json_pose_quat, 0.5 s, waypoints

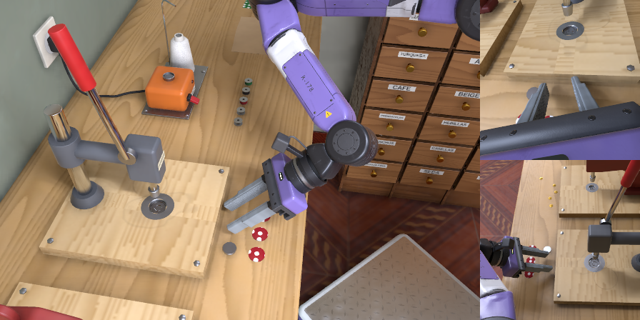R 395 480 29, 36 68 -64, 88 -47 0, 42. Camera -15 759 715, 56 -40 -73, -58 -82 0
{"arm": {"position": [0.395, 0.480, 0.029], "rotation": [0.218, -0.776, -0.467, -0.363], "gripper": 0.042}}

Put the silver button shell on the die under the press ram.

{"arm": {"position": [0.355, 0.514, 0.027]}}
